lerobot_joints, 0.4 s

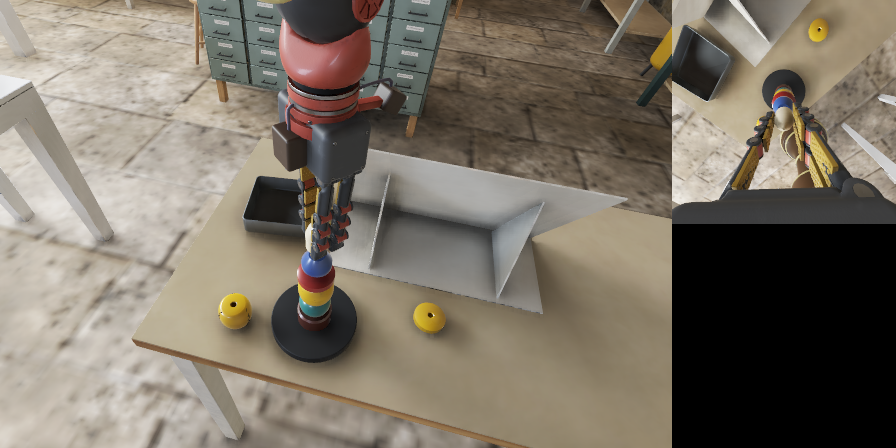R joints 41 38 4 79 0 59 -165, 561 -458 247, 0 0 -100, -82 -57 0, 29. Torso joints 257. Camera 254 -461 604, 67 -4 -74, 1 -100 6
{"j1.pos": 40.9, "j2.pos": 37.6, "j3.pos": 4.4, "j4.pos": 78.7, "j5.pos": -0.1, "j6.pos": 58.8, "j7.pos": -165.4, "grip.pos": 22, "t1.pos": 256.9}

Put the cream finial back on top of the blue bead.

{"j1.pos": 40.9, "j2.pos": 37.7, "j3.pos": 4.5, "j4.pos": 78.6, "j5.pos": -0.1, "j6.pos": 58.7, "j7.pos": -165.4, "grip.pos": 16, "t1.pos": 256.9}
